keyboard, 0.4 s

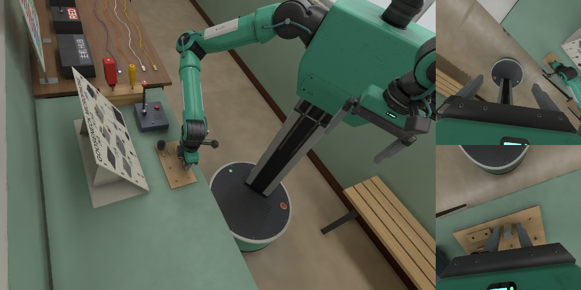R 76 835 564, 0 100 0, 30 0 -95, 37. L 396 331 341, 0 100 0, -85 0 52, 110. Base. Camera 866, 19 76 63, 97 -25 0

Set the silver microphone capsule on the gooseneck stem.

R> r1 x37
